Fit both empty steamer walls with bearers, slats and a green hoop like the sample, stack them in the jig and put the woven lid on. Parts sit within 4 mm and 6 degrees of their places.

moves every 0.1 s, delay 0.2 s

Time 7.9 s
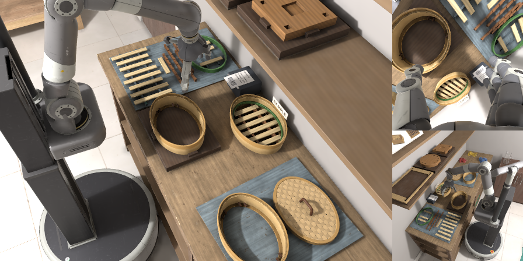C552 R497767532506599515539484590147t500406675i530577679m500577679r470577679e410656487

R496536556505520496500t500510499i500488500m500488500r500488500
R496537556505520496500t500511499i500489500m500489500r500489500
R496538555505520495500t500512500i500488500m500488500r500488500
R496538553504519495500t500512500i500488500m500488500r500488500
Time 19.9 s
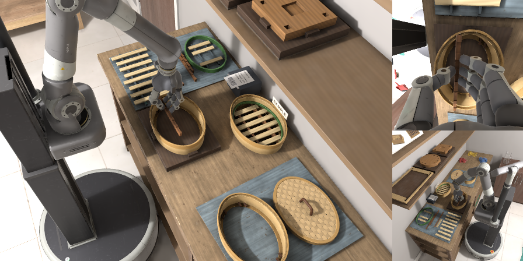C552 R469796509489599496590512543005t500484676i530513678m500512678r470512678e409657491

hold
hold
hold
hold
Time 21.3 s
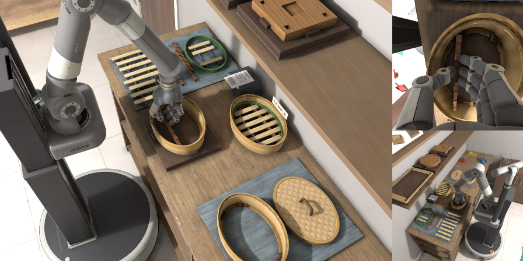C552 R468810506489599495590512543005t500484676i530513678m500512678r470512678e419661497

R501502501
R502501501
R501502500
R500503500
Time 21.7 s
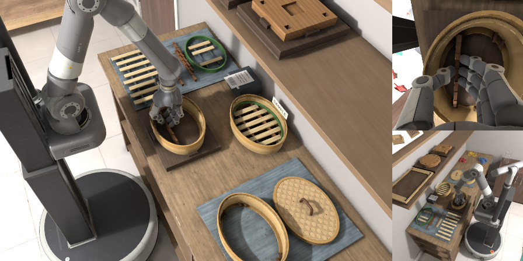C552 R468813506489599495590512543005t500484676i530513678m500512678r470512678e421662498

R500504500
R500505499
Rm500494498r500496499
R500502500
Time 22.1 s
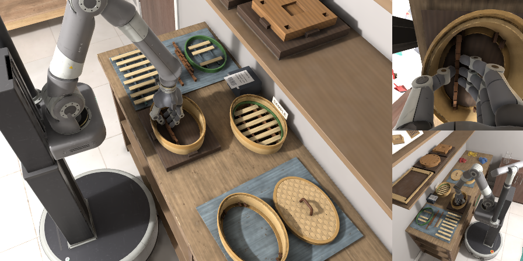C552 R468814506489599495590512543005t500484676i530513678m500512678r470512678e422663498

hold
hold
hold
R500500500
hold
hold
hold
R500500500
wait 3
Rt500506497i500497499m500496498r500498499
Rt500502500i500499500m500499500r500499500
Rt500499500i500501500m500501500r500501500
Rt500498500i500502500m500502500r500502500
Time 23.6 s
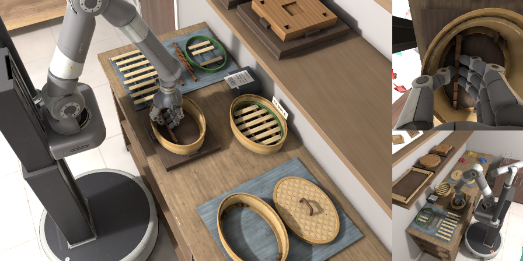C552 R468814506489599495590512543005t500483676i530512678m500512678r470512678e423663499

Rt500497500i500504500m500504500r500504500
Rt500497500i500504500r500504500
hold
Rt500500499i500502500m500503500r500503500
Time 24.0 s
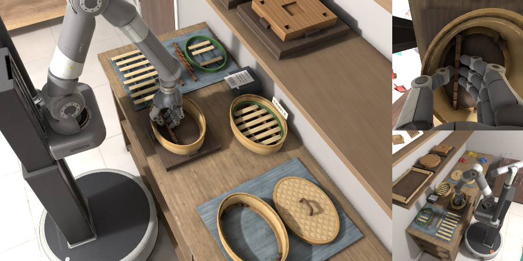C552 R468814506489599495590512543010t500481676i530515678m500514678r470514678e423663499

R500497500
R500484500
R500470503
R501460516t500499501
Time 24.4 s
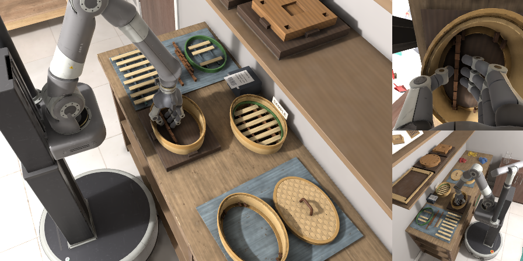C552 R468814506489599495590512543015t500479676i530518678m500517678r470518678e422663498

R504458532500500499500t500498501i500502500m500502500r500502500
R506470550500500498500
R507486563501500498500
R507497569501500498500t500499500
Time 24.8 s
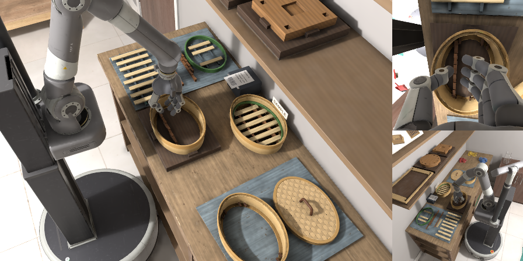C552 R469798513490599495590511543017t500479676i530518678m500519678r470519678e411658493

R507503570502500498500
R507507569502500497500
R507511568502500497500
R506516568503500497500
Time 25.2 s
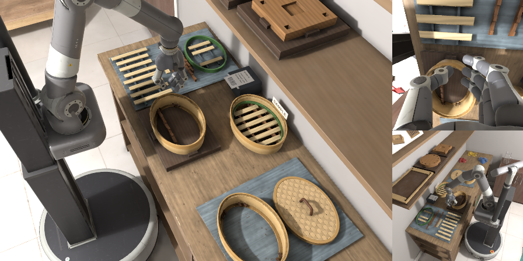C552 R472795542494600496590507543019t500478676i530520678m500520678r470520678e413661503

R506521564503500497500
R505525554502500497500
R505527542502500497500
R503525526
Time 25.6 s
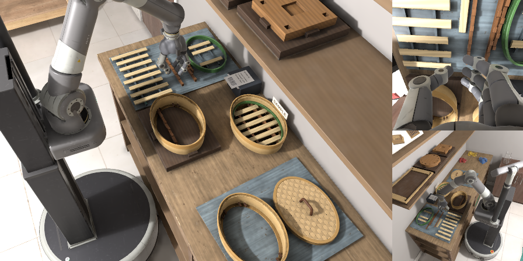C552 R474800568497600498590504543019t500478676i530520678m500520678r470520678e420670520

R501520512
R501511504
hold
hold
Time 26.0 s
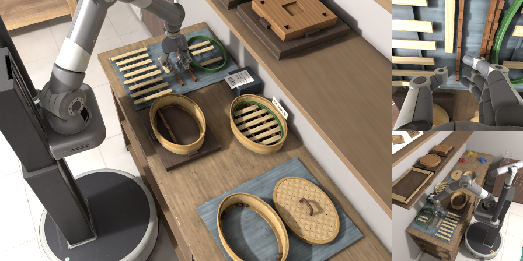C552 R476812584500600499590501543019t500478676i530520678m500520678r470520678e424678530

hold
hold
hold
hold
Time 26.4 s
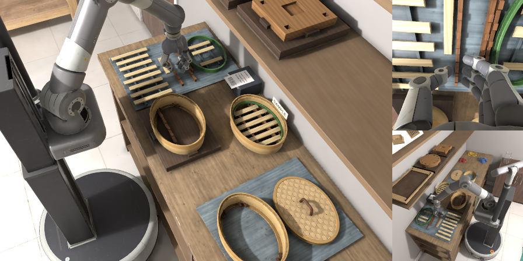C552 R476813584500600500590500543019t500478676i530520678m500520678r470520678e424678530

R500507500
R500514500501500500500
R500516500
R501513500
R500511500
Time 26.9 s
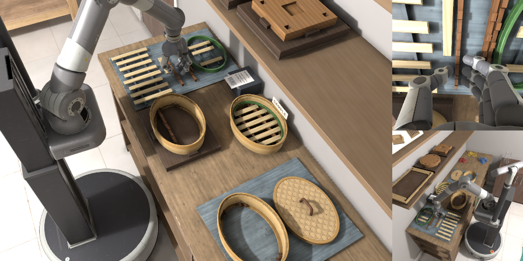C552 R476817584500600500590500543019t500478676i530520678m500520678r470520678e425680531

R500508500
R500504499
R500502499
hold
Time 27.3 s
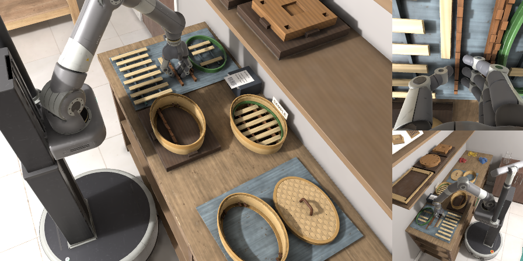C552 R476821584500600500590500543019t500478676i530520678m500520678r470520678e427682533

R500501500
Rt500505500i500495500m500494500r500494500
hold
Rt500505500i500495500m500494500r500494500
Rt500506500i500495500m500494500r500494500
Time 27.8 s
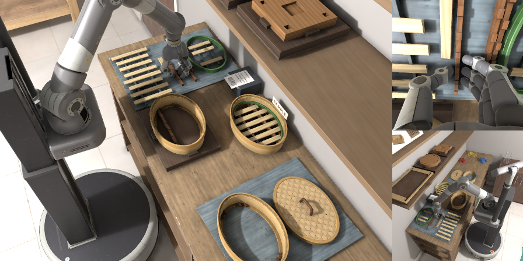C552 R476821584500600500590500543015t500479676i530518678m500518679r470518678e427682533

Rt500506500i500495500m500494500r500494500
Rt500501500i500495500m500497500r500497500
Rt500503498i500499499m500497498
Rt500507497i500498499m500496498r500496498
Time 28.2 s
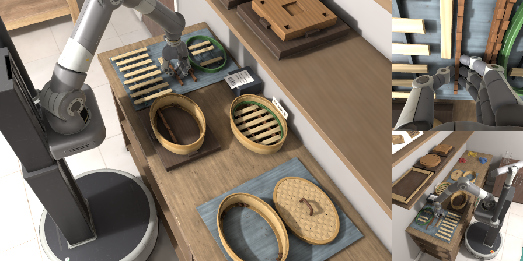C552 R476821584500600500590500543007t500483677i530513679m500513679r470512679e427682533

Rt500511495i500497498m500495497r500495497
R500501500t500512495i500496498m500494498r500495497
Rt500511496
Ri500495498r500495498
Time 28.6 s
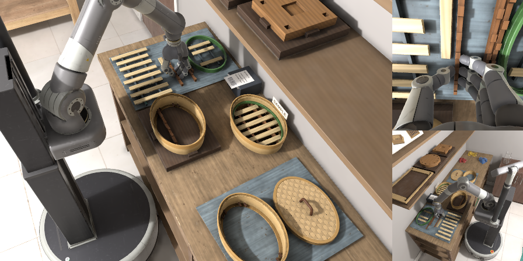C552 R476821584500600500590500543005t500483676i530513678m500512678r470512678e427682533

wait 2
R500500500
R500499500
R500498500
R500494500
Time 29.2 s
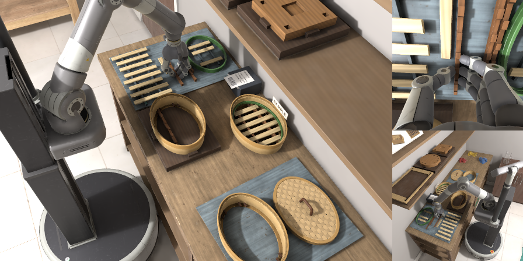C552 R476821584500600500590500543005t500484676i530513678m500512679r470512678e427682533

R501483498500501500500
R503471493500503500500
R507462479500509501500
R513458464500516501500
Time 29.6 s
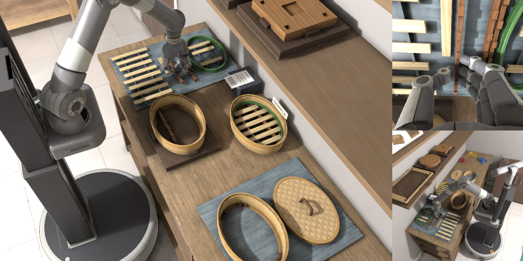C552 R476818584500600501591500542005t500484676i530513678m500512679r470512678e426680532

R519464452499523501500
R521472444499527502500
R523480441500528502500e496487478
R524485438500529502500
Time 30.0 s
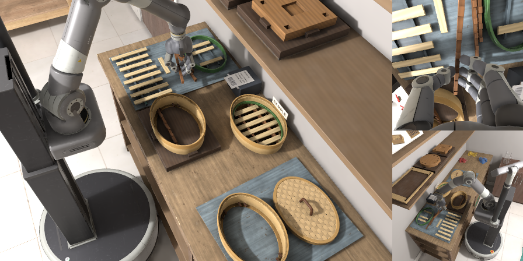C552 R483800566500600501599500515005t500484676i530513678m500512679r470512678e421671520

R523488438499529502500
R524491438499529502500
R524494437500529501500
R523496437500529501500
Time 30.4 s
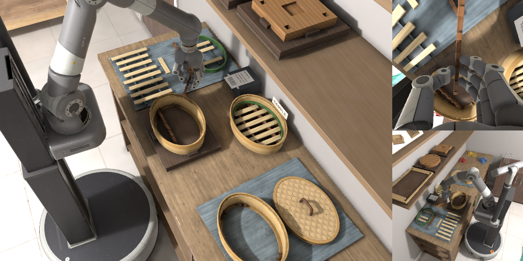C552 R493793540497600502596503472005t500484676i530513678m500512679r470512678e420665510

R523496437500529501500
R524497438500529501500
R524499438500529501500
R523500438500529500500
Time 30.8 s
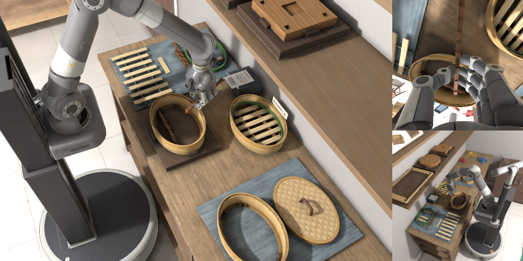C552 R504791512497600504574505433005t500484676i530513678m500512679r470512678e425665503

R523501437500529500500
R523502437501530500500
R524503437501530500500
R523503437501529500500
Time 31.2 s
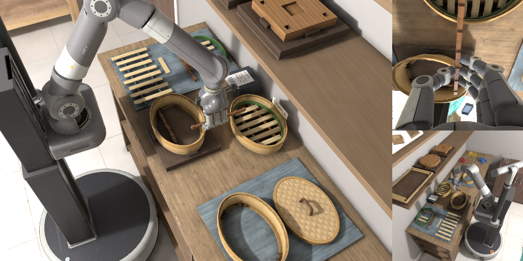C552 R513791488497600506542506409005t500484676i530513678m500512679r470512678e433668498

R523504438501529500500
R523505438500529499500
R523506438500529499500
R522506438501529499500
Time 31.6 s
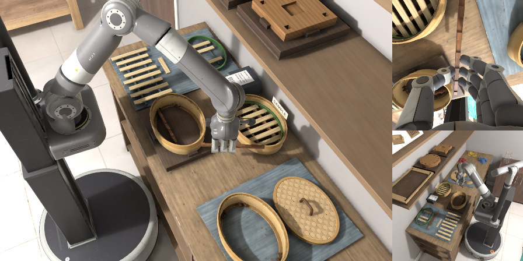C552 R525793457500600509492509401005t500484676i530513678m500512679r470512678e446676492

R523507437501529498500
R523509438500529498500
R522510439500529498500
R522511441500528498500
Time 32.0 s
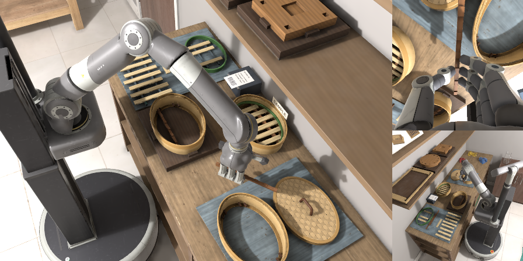C552 R536796429504600509450510414005t500484676i530513678m500512679r470512678e460687481

R520511446500526498500
R517511455500522498500
R512511469500515498500
R508510482500509498500
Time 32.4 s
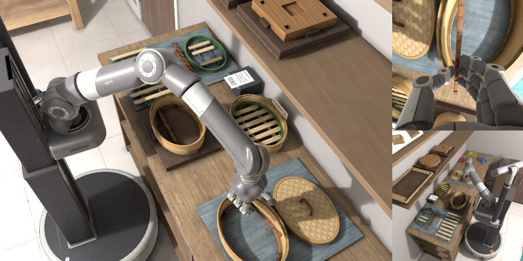C552 R545801404508599507419511442005t500484676i530513678m500512679r470512678e470703467

R504506492
R501501498499501499500
Rt500509497m500493497
hold
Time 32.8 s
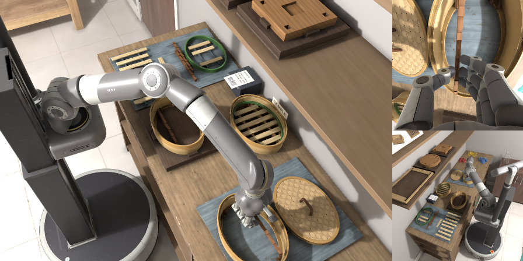C552 R548804397510599506413512452005t500484676i530513678m500512679r470512678e473711460

hold
hold
hold
R501508501
R502518501
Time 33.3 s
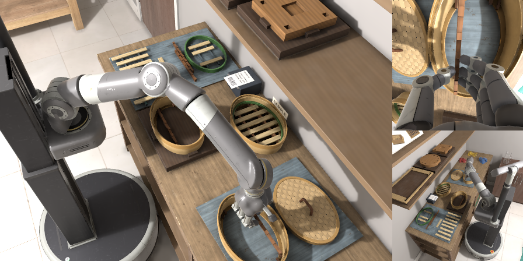C552 R548804397511599506413512452005t500484676i530513678m500512678r470512678e473710460

R503524502499500500500
R503523502499500499500
R501519502
R501514501
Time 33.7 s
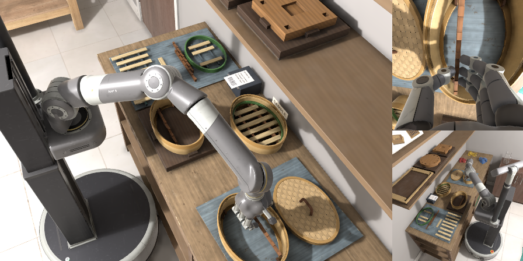C552 R549811397511599505413512452005t500484676i530513678m500512678r470512678e474714460

R501509500
R500505500
R498502500
R498503499
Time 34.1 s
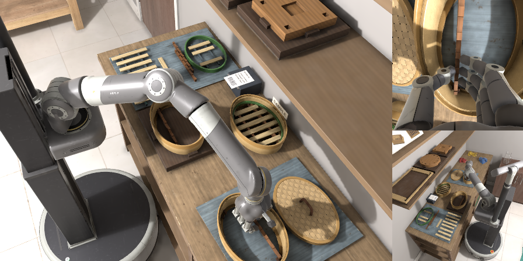C552 R549818398511599505413512452005t500484676i530512678m500512678r470512678e475717460

R499504500
R499504500
R500505500
R501506501
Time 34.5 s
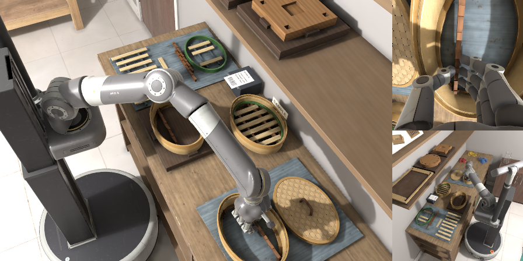C552 R549819398511599505413512452005t500483676i530512678m500512678r470512678e475717461

hold
Rt500510496r500497499
R500504500500500500500
hold
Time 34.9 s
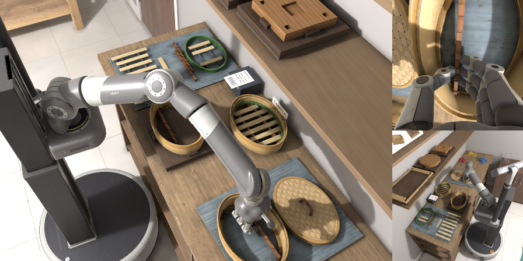C552 R549819398512599505413512452005t500483676i530512678m500511678r470511678e476717460

hold
R499495500
R499486500e499495504
R500479500
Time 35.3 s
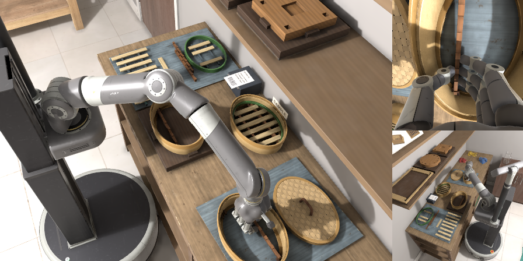C552 R549819398512599505413513452005t500483676i530512678m500511678r470511678e476717460

R500477501
R500480500
R500485500
R500493500
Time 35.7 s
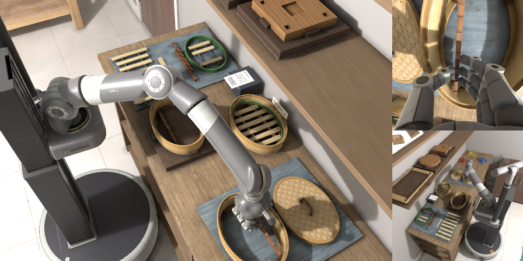C552 R549812398512599505413513452005t500483676i530512678m500512678r470512678e475714462

R500498500
hold
hold
hold
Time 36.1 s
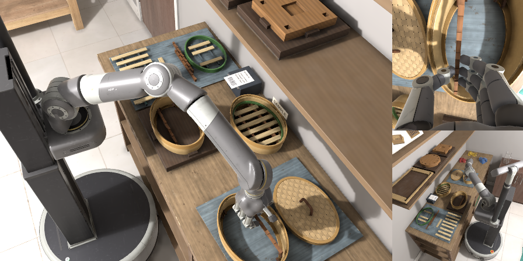C552 R549808398512599505413512452005t500483676i530512678m500512678r470512678e474712462

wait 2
R497504508
R493509517501500501500
R491511522
R490512522501499501500
